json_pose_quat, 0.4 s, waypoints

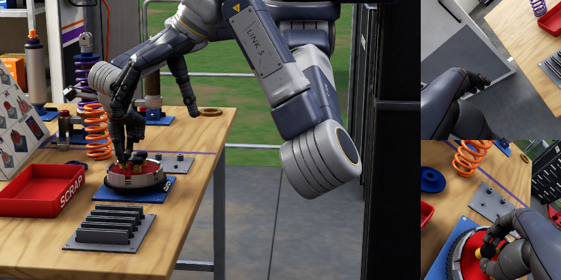R 505 -112 89, -1 -1 -100, -3 -100 1, 22, tips 13 28 124, 24 65 125, 6 66 125, -10 43 56, -22 42 51. L 305 369 328, 0 0 -100, -100 0 0, 96, tips 15 12 123, 21 -106 124, 4 -106 125, -13 -107 122, -28 -104 102. Base. Camera 61 1433 603, 14 -95 -29, -99 -15 -1
{"right": {"position": [0.505, -0.112, 0.089], "rotation": [0.004, 1.000, -0.016, -0.003], "gripper": 0.022, "thumb": [0.013, 0.028, 0.124], "index": [0.024, 0.065, 0.125], "middle": [0.006, 0.066, 0.125], "ring": [-0.010, 0.043, 0.056], "little": [-0.022, 0.042, 0.051]}, "left": {"position": [0.305, 0.369, 0.328], "rotation": [0.002, 0.707, -0.707, 0.000], "gripper": 0.096, "thumb": [0.015, 0.012, 0.123], "index": [0.021, -0.106, 0.124], "middle": [0.004, -0.106, 0.125], "ring": [-0.013, -0.107, 0.122], "little": [-0.028, -0.104, 0.102]}, "base": [0.000, 0.000, 0.000]}

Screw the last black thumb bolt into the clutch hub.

{"right": {"position": [0.505, -0.113, 0.090], "rotation": [0.003, 0.928, 0.373, 0.000], "gripper": 0.027, "thumb": [0.013, 0.025, 0.124], "index": [0.024, 0.067, 0.125], "middle": [0.006, 0.067, 0.125], "ring": [-0.011, 0.042, 0.058], "little": [-0.022, 0.041, 0.053]}, "left": {"position": [0.305, 0.370, 0.328], "rotation": [0.001, 0.707, -0.707, 0.000]}}
